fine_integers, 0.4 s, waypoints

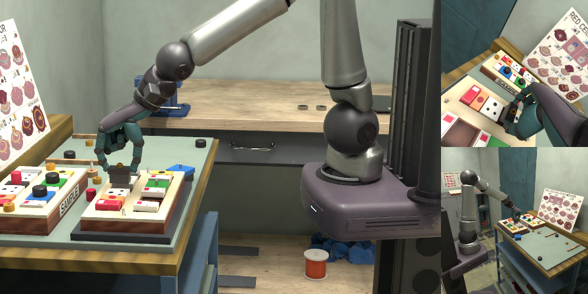R 547 48 107, 0 0 -100, 98 -21 0, 25, tips 17 19 124, 15 73 125, 7 45 62, -10 43 56, -22 42 51. Base. Camera 509 1387 547, -12 -95 -29, -99 12 0
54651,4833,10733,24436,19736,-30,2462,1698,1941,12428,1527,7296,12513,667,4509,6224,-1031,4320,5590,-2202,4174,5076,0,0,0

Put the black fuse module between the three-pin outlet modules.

54625,4683,10480,24180,20046,-55,952,1828,3737,12026,1723,5607,12122,666,4511,6215,-1066,4274,5556,-2160,4174,5070,-8,-9,0
